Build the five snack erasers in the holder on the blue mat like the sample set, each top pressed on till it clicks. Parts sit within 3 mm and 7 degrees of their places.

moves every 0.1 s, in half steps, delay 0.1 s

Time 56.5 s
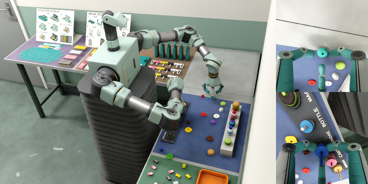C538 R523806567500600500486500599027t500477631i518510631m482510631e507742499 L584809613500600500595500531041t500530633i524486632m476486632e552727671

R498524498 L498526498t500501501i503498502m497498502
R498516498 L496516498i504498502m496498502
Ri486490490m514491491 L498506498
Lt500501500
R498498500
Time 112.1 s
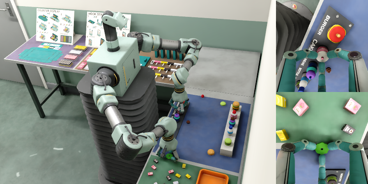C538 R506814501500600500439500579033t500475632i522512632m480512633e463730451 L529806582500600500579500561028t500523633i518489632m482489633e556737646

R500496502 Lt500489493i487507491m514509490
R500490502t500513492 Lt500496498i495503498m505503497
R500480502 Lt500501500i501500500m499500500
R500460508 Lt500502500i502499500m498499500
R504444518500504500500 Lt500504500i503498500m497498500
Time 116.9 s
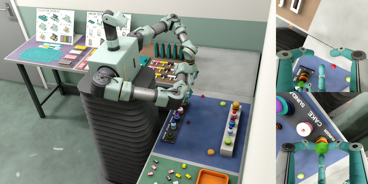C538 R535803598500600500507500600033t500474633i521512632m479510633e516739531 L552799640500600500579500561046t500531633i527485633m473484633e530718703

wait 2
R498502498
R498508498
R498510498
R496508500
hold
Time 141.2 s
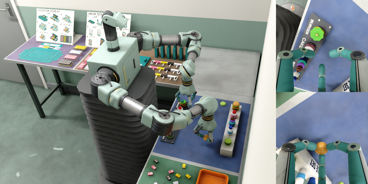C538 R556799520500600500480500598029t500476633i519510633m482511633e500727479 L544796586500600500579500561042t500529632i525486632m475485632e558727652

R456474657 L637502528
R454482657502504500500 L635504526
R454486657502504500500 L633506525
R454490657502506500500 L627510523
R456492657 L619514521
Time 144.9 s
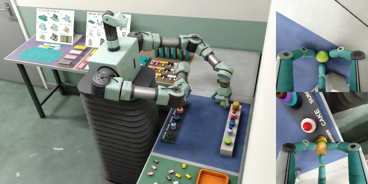C538 R535802598500600500486500599029t500476633i519510633m482511633e517736531 L597814595500600500579500561042t500529632i525486632m475485632e557731649

Rt500523483i471483471m528482471 Lt500494500i496502500m504503500
R498500500 Li496502500m504502500
R498504500 Li496502500m504502500
R498508500 Lt500497500i496502500m504502500
R496512498 Lt500497500i496503500m504502500
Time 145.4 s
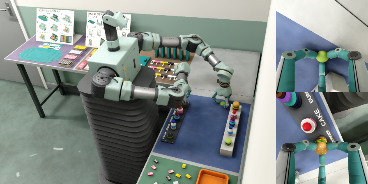C538 R535802598500600500487500599029t500476633i519510633m482511633e517736531 L597814595500600500579500561029t500523632i519489632m481489632e557731649

R496516498 Lt500501500i500501500m501500500
R496520498 Lt500492494i488507491m512507491
R498524498m529483471 Lt500483488i477513480m522513480
R496526498 Lt500477483i471516471m528517471
R496528498
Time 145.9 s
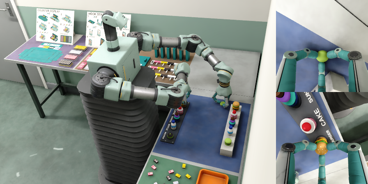C538 R535803598500600500487500599029t500476632i519510632m482511632e516737531 L597813595500600500579500561027t500523632i518490633m483489632e557732649

R496530498
R496532498
hold
R496532496i470484474m529484473
hold
hold
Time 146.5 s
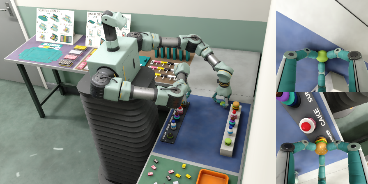C538 R535803599501600501487500599029t500475631i519510631m482510631e516737532 L597813595500600500579500561027t500522633i519490632m483489632e557732649

hold
hold
L502500500
Lt500477482i470515471m527519472
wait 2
R496522496
R496512496
R496502496
R496494496
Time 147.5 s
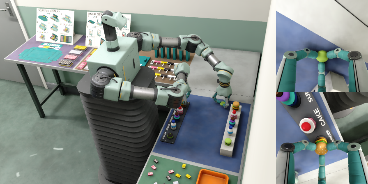C538 R535803599501600500486500599029t500475631i519510631m482510631e516737531 L597813595500600500579500561027t500522633i518490632m483489632e557732649

R496490496 L498500500
R496488498500500500500i470484472m529483472
hold
hold
hold
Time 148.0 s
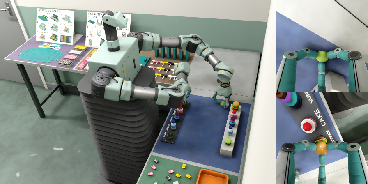C538 R535802598500600500486500599029t500476632i519510633m482511632e517736531 L597813595500600500579500561027t500522632i518490632m483489632e557731649

hold
R500502500
R500508500
R500508500
hold
Li469514471m527520472
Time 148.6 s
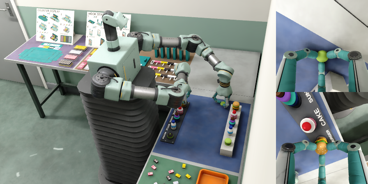C538 R536803599500600500486500599029t500476632i519510633m482511633e517736531 L597813595500600500579500561027t500522633i518490632m483489632e557731649

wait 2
Rt500513493i482490488m517490488 Lt500480486i472512476m524519476
R498498498500498500500t500501500i499500500m501500500 Lt500482487i474511479m522518479
Rt500498500i501501500m499501500 Lt500484488i476510481m520517481
R498496498500500500500t500497500i502501500m498502500 Lt500485490i477509483m519516483
R498490498t500495500i504502500m496502500 L496492500i478508484m518516484
R496480498t500493500i507504500m493504500 L496480498t500486491i478508485m517515485
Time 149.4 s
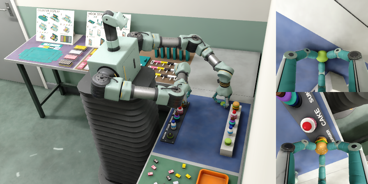C538 R536803599500600500486500599032t500474633i520511633m481512633e517736531 L597814595500600500579500561027t500522632i518490632m482489633e557731649

R492460490t500495500i506504500m493504500 L488462494i479507485m516515485
R487442478t500498500 L474444483t500487491m516515486
R477432449m498501500 L449436467i480507486
R462432419 L423440448m516514486
R449442385 L398450429i480506486
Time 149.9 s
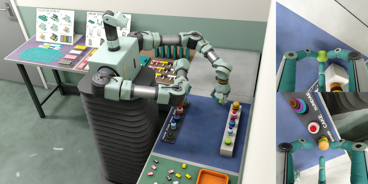C538 R533793593500600500486500599046t500468632i527515633m473516633e518731527 L592804592500600500579500561027t500523633i518490632m482489633e558727651

R440450362 L382460419t500487492
R436464350 L372468413i480506487
R432472348 L370476413
R432480348 L370482413
R432484348 L370486413
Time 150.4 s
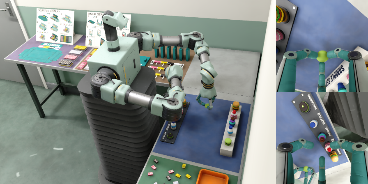C538 R520784563501600501486500599046t500468633i527515633m473516633e511724497 L566797574501600500579499561027t500523633i518490632m482489633e559724644

R432486346 L368488411
R432490346 L368490411
R432492346 L370492411
R432496348 L370496413
R436496356 L376498417
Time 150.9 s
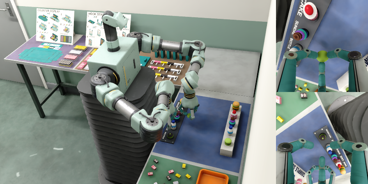C538 R506782528500600501486499599046t500468633i527515633m473516633e487721465 L538795554500600500579499561027t500523633i518490632m482489633e559727623

R439498366 L384500425
R449498383 L400502435
R455500401 L415508446
R464500421 L435514458m515514487
R472500439 L453520471
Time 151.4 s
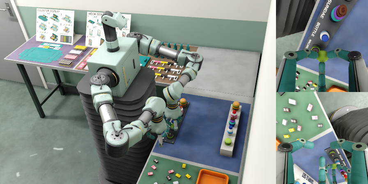C538 R494782500500600501486499599046t500468633i527515633m473516633e453717446 L514796538500600500579499561027t500523633i518490632m482489633e551732599

R483500462 L472518483
R491502478 L486516494
L496508500
R498500498
hold
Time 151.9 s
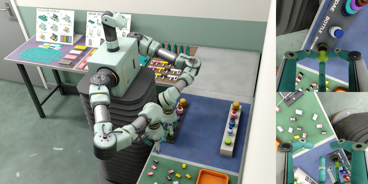C538 R490783493500600500486500599046t500468633i527515633m473516633e442716444 L510800535500600500579500561027t500523633i517490632m481490633e547736593

hold
L498498502
Li482506487m516514485
R500496506 L498498504
hold
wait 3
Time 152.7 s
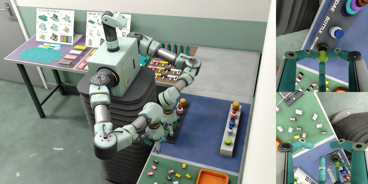C538 R491782493500600500486500599046t500468633i527515633m473516633e442716444 L509800535500600500579500561027t500523633i517490632m481490633e547736593

L500508502
L500518504
L500526504
L498526504
L498522502
L498514502
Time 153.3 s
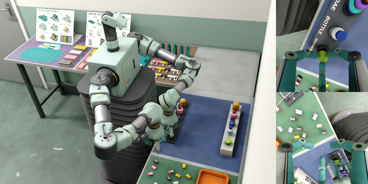C538 R491782493500600500486500599046t500468633i527515633m473516633e442716444 L510804535500600500579500561027t500523633i517490632m481490633e547738594

L500506502
hold
hold
hold
L498500502t500484490i479509485m519516482
L498502502t500478483i472513474m527519471
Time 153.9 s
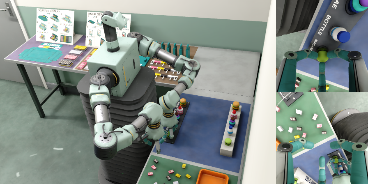C538 R491782493500600500486500599046t500468633i527515633m473516633e442716444 L510807535500600500579500561027t500523633i517490632m481490633e546740594

Lt500477482i471514473m528519469
hold
L498504504
L500508504
L500512504
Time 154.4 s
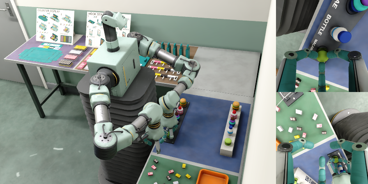C538 R491782493500600500486500599046t500468633i527515633m473516633e442716444 L509807535500600500579500561027t500523633i518490632m482489633e546740594

L500516504
L498520504
L500524504i471516472m529517471
L500528504
L498530504
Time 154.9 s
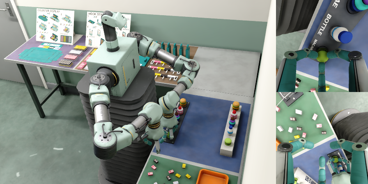C538 R490782493500600500486500599046t500468633i527515633m473516633e442716444 L510808535500600500579500561027t500523632i519490632m483489632e546741594

L498532504
hold
L500532504
hold
L500532506t500476485i470515474m528517473
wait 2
L500522506
L500512506
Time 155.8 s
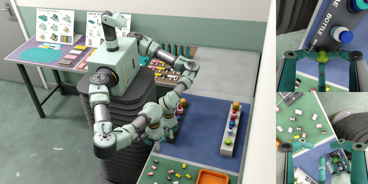C538 R490782493500600500486500599046t500468633i527515633m473516633e442716444 L510808535501600500579500561028t500524631i519491631m482489631e546741594

R500498502 L500504506
L500496506
L498492504
L498490504
L498490504i471516471m528517471
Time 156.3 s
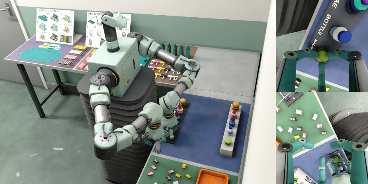C538 R491783493500600500486500599046t500468633i527515633m473516633e442716444 L510807535500600500579500561027t500523633i519490632m483489632e546740594

hold
hold
hold
L498504504
L498510504
L498510504
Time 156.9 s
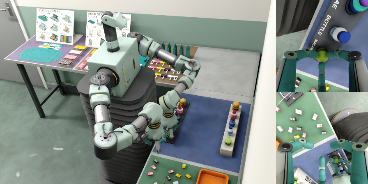C538 R491782493500600500486500599046t500468633i527515633m473516633e442716444 L509807535500600500579500561027t500523633i519490632m483489632e546740594

hold
L498504504
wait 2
L498502504t500487492i483509488m517510488
L498500504500502500500t500500501i499500500m501500500
Lt500502500i501499500m499499500
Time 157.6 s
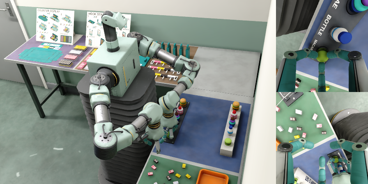C538 R491782493500600500486500599046t500468633i527515633m473516633e442716444 L509808535500600500579500561027t500523633i518490632m483489632e546741594

L500500504500500500500t500503500i502499500m498499500
L500494504t500505500i504498500m496498500
L500484504t500507500i507496500m492496500
L498464502t500506500i507496500m492496500
L498446502t500503500
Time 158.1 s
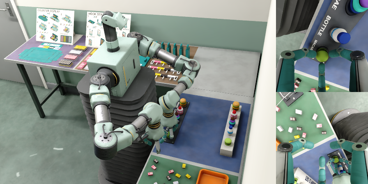C538 R491782493500600500486500599046t500468633i527515633m473516633e442716444 L510806535500600500579500561039t500529633i524487632m477486632e546740594

L500420506i502498500
L506402512m499500500
L515388526
L525386543
L536400561
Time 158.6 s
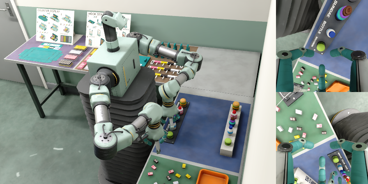C538 R491782493500600500486500599046t500468633i527515633m473516633e442716444 L511787538500600500579500561046t500531633i527485632m473484633e550729595

L544422575
L546452579
L544472575
L536490563
L529496551
